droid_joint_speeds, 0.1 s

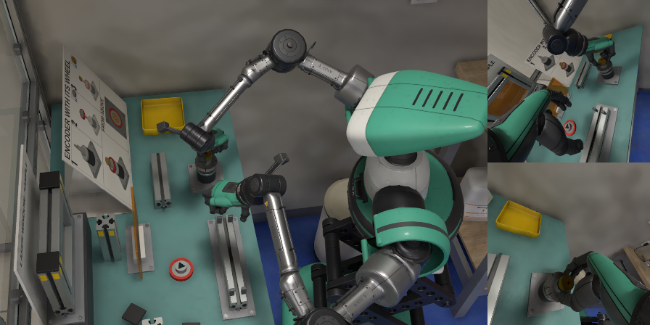R joints 121 22 -121 84 103 -108 162, 507 -180 111, 0 0 -100, -34 -94 0, 29, tips 15 25 124, 24 69 126, 6 68 125, -10 40 66, -21 39 60. L joints 102 51 -75 125 76 -77 46, 439 65 204, 0 0 -100, -87 50 0, 68, tips 15 -5 124, 24 -88 126, 6 -89 126, -10 -40 66, -22 -39 60. Torso joints 240. Base. Camera 437 942 1502, -2 -62 -78, -100 -2 4

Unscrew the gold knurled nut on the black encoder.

[0.05, 0.06, 0.00, 0.19, -0.17, 0.08, -0.24, 0.90, 0.020, 0.235, -0.089, -0.019, -0.113, -0.038, 0.000, -0.101, -0.040, 0.000, 0.010, -0.022, 0.005, 0.000, -0.023, 0.00, 0.00, 0.00, 0.00, 0.00, 0.00, 0.00, 0.29, 0.000, 0.000, 0.000, 0.000, 0.000, 0.000, 0.000, 0.000, 0.000, 0.000, 0.000, 0.000, 0.000, 0.000, 0.000, 0.000, 0.000, 0.000, 0.00]
